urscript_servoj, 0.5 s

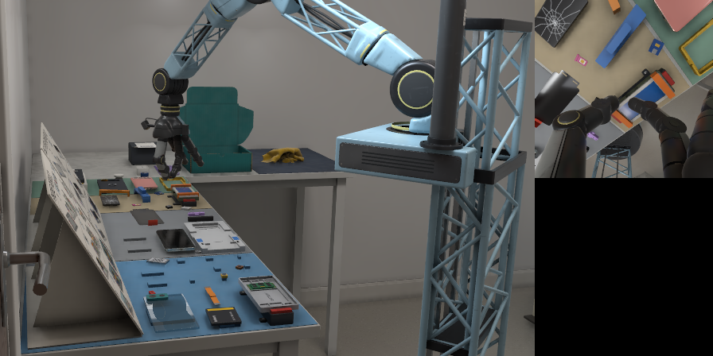R joints -8 55 -13 81 15 46 77, 846 -4 898, 0 0 -100, 5 -100 0, 13, tips 0 -19 176, 30 123 158, 0 17 178, -30 124 157. Torso joints 571. Base. Camera -504 1652 1336, 50 -84 -21, -85 -52 3
servoj([-0.1314, 0.9547, -0.2218, 1.4115, 0.2560, 0.8022, 1.3413])
rq_move(233)
set_thumb([0.000, -0.019, 0.176])
set_index([0.030, 0.123, 0.158])
set_middle([0.000, 0.017, 0.178])
set_ring([-0.030, 0.124, 0.157])
set_torso([0.571])
set_base([0.000, 0.000, 0.0000])

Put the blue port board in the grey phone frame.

servoj([-0.0900, 1.1289, -0.3180, 1.1171, 0.3610, 0.9352, 1.6769])
rq_move(234)
set_index([0.030, 0.125, 0.157])
set_middle([0.000, 0.017, 0.179])
set_ring([-0.030, 0.125, 0.157])
set_base([0.000, 0.000, 0.0001])
